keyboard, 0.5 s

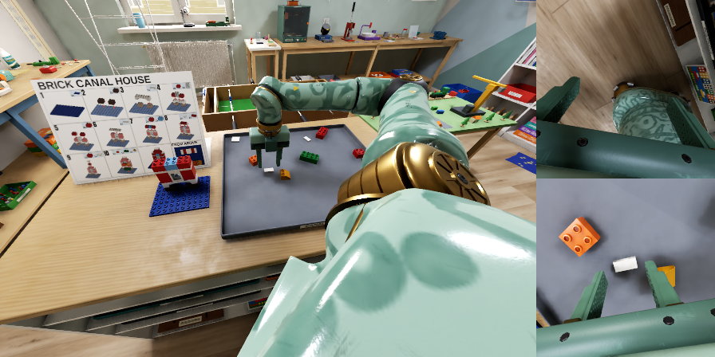R 3 385 443, 0 100 0, 99 0 14, 49. L -351 563 -144, 0 100 0, 53 0 85, 110. Base. Head -58 46. Camera 1229, 0 72 69, 100 0 0

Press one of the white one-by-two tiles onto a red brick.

R> f19 e1
